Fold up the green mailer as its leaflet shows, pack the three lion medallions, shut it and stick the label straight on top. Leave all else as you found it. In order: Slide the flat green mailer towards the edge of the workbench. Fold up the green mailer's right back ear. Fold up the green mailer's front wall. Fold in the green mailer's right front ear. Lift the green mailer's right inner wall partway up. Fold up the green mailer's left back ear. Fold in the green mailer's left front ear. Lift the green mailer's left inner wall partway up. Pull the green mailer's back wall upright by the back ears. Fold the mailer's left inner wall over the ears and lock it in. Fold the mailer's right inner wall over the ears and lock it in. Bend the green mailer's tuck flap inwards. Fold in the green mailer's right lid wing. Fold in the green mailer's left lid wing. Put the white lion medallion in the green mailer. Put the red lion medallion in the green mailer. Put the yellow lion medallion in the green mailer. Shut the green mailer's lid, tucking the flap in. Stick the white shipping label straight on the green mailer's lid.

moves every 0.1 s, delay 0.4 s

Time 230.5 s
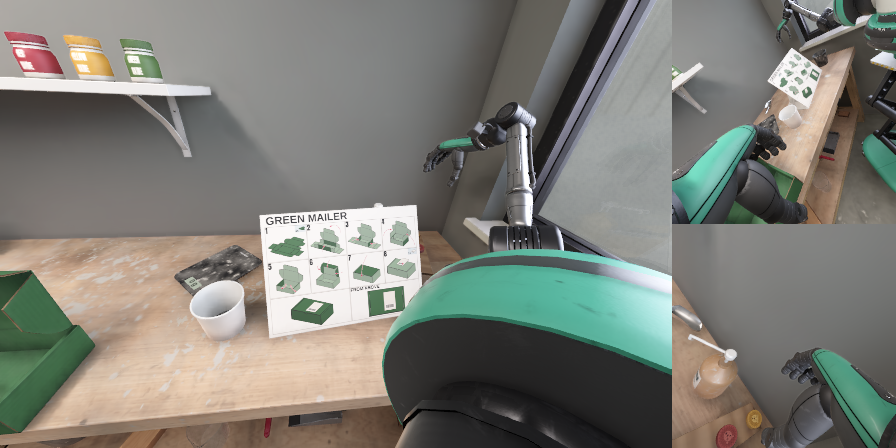C530 R580551418490598519450479584076t515501624i521592626m504593625r488593621l472594607e578556324 L365549248515599505441513420076t515499625i521408626m504408625r487407622l472406608e388544173 E452528

B497491502
B498495501
hold
hold
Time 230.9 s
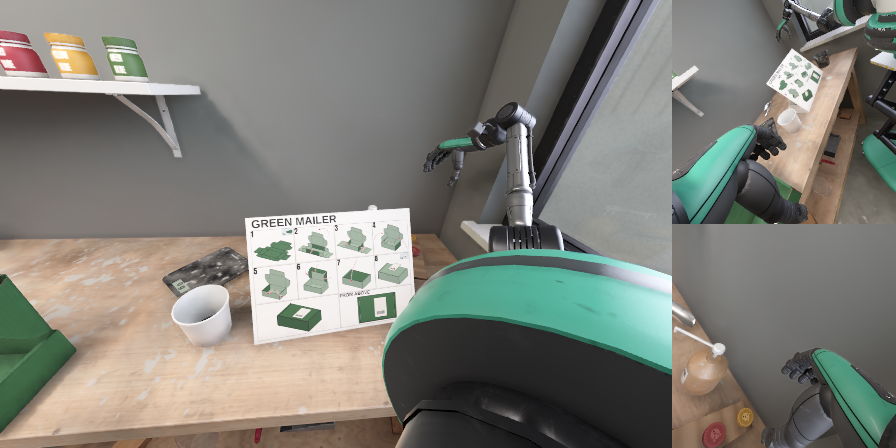C530 R580551418490598519450479584076t515501624i521592626m504593625r488593621l472594607e579556324 L365549248515599505441513420076t515499625i521408626m504408625r487407622l472406608e389544173 E452528

R499502499500499500500
R498520502497495498500
R498539505494491496500
R498547505493491496500
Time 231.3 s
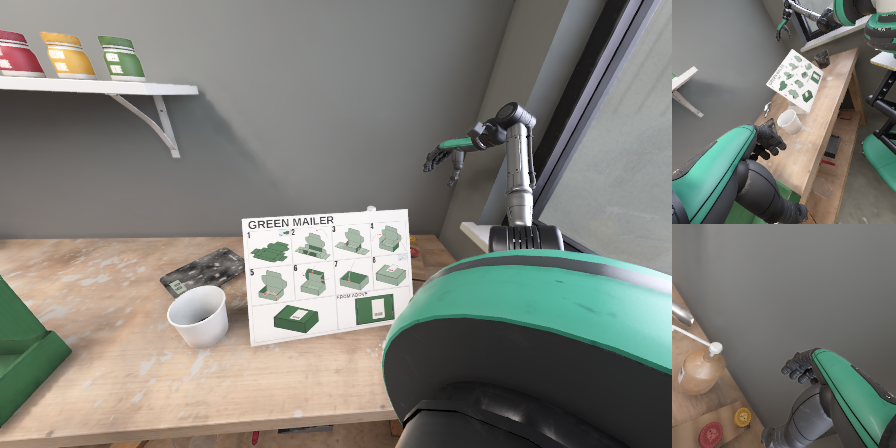C530 R580551418490598519450479584076t515501624i521592626m504593625r488593621l472594607e580556324 L365549248515599505441513420076t515499625i521408626m504408625r487407622l472406608e390543173 E452528

R497548504495493497500
R496548502496496497500
R495547501497499497500
R495547501498500498500
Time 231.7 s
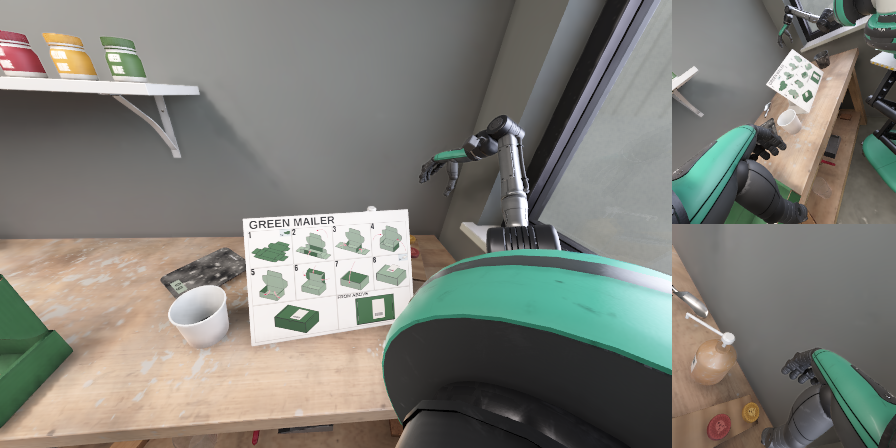C530 R579562419493599512442486580076t515501624i521592626m504593625r488593621l472594607e579556325 L365549248515599505441513420076t515499625i521408626m504408625r487407622l472406608e390543173 E452528

R495547501498500498500
R495548501498500498500
R495548501498500498500
R495548501498500498500
